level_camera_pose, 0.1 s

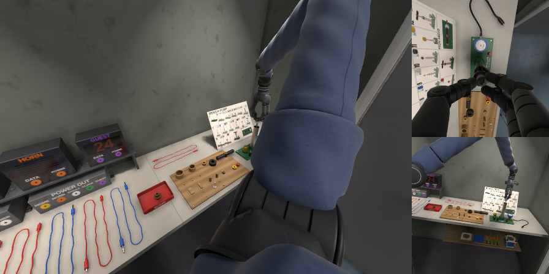R 348 438 896, 1 100 -4, 59 -4 -81, 10, tips 0 -18 177, 15 18 178, -15 12 177. Base. Head -57 33. Camera 700, 0 55 83, 100 0 0
R587610474501600496559496419010t500500500i500500500m500500500 B500500500 E500500

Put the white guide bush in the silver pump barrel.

R587611474501600496559496419000t500504499i500493498
